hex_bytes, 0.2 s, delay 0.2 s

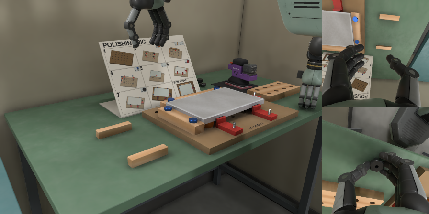R 607 386 1058, 0 100 1, -51 1 -86, 25, tips 0 -20 144, 23 17 145, 0 23 147, -23 17 145. L -39 101 785, 0 100 0, -79 0 -61, 54, tips 0 37 145, 23 -35 146, 0 -35 146, -23 -35 146. Base. Camera 405, 0 36 93, 100 0 0

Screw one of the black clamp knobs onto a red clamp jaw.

75282B78F7F97F541EEB78008008008008008008007ED8018008008008048007FE800800800918800800800800800800800800800800800800800800800
